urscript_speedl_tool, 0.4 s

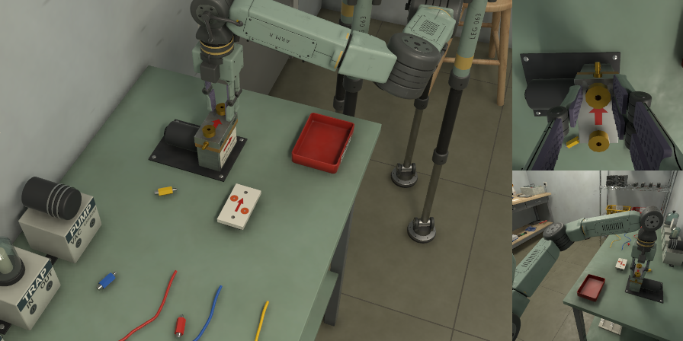R -85 940 1004, 0 100 0, 92 0 -39, 33. Base. Camera 1057, -1 75 66, 100 2 0

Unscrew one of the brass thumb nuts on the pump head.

speedl(in_tool([0.001, 0.000, 0.000, -0.01, 0.00, 2.13]), a=5)
rq_move(207)
set_base([0.000, 0.000, 0.000])
